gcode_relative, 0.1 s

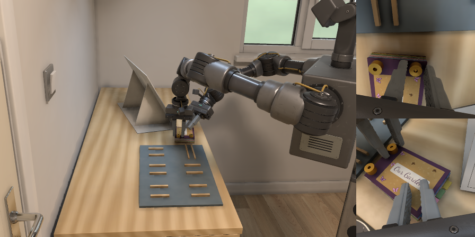R 621 -67 857, 21 77 -60, 97 -26 0, 14. L 615 34 859, 0 0 -100, 94 35 0, 25. Base. Camera -55 1259 1483, 45 -81 -37, -87 -50 4

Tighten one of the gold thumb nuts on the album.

T2 G91 G1 X0.4 Y0.1 Z-0.1 A0.0 B-0.1 C11.8 S24.9
